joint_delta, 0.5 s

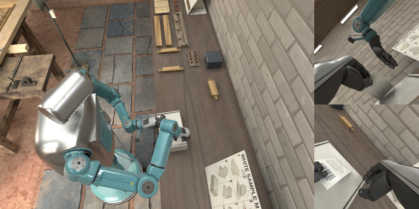R joints 68 22 -59 95 43 -95 54, 531 -93 981, -20 -1 -98, 98 4 -20, 26, tips 15 27 124, 21 67 126, 4 67 126. L joints 25 18 -70 111 -72 -66 84, 473 6 984, 89 -10 -45, -45 5 -89, 0, tips 15 -41 124, 20 -53 125, 4 -51 125. Torso joints 335. Base. Camera 389 -546 2058, 5 55 -83, 98 -17 -6

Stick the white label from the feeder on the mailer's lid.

R512365472382469483556501t500500500i500500500m500500500 L483507472459452487563500t501491497i500504498m500503498 B500500500
